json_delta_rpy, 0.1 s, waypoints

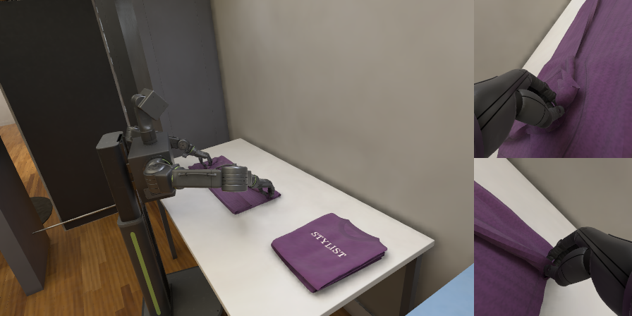R 541 -67 31, 20 4 -98, 95 24 20, 1, tips 14 36 102, 19 49 105, 4 50 105, -10 45 103, -23 47 92. L 307 399 33, 17 -6 -98, -94 30 -18, 0, tips 17 -36 102, 18 -49 105, 4 -48 104, -10 -44 102, -24 -46 92. Base. Camera 192 -1273 804, 17 90 -41, 96 -23 -12

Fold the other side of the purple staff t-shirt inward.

{"right": {"position": {"x": -0.3, "y": -0.5, "z": 0.9}, "rotation": {"roll": 0.1, "pitch": 0.8, "yaw": 0.0}, "grip": 0.00, "thumb": {"thumb_x": 1.6, "thumb_y": 14.8, "thumb_z": -6.9}, "index": {"index_x": -1.0, "index_y": -9.9, "index_z": -4.0}, "middle": {"middle_x": 0.1, "middle_y": -5.0, "middle_z": -2.2}, "ring": {"ring_x": 0.0, "ring_y": 0.7, "ring_z": 0.0}, "little": {"little_x": 0.2, "little_y": 0.9, "little_z": 0.0}}, "left": {"position": {"x": -5.5, "y": -1.4, "z": -1.4}, "rotation": {"roll": -0.1, "pitch": 0.1, "yaw": -0.1}, "grip": 0.01, "thumb": {"thumb_x": -2.4, "thumb_y": -13.8, "thumb_z": -6.0}, "index": {"index_x": -0.5, "index_y": 11.2, "index_z": -4.7}, "middle": {"middle_x": 0.1, "middle_y": 3.5, "middle_z": -1.6}, "ring": {"ring_x": 0.0, "ring_y": -0.9, "ring_z": 0.0}}, "base": {"forward": 0.0, "left": 0.1, "turn_left": 0.0}}
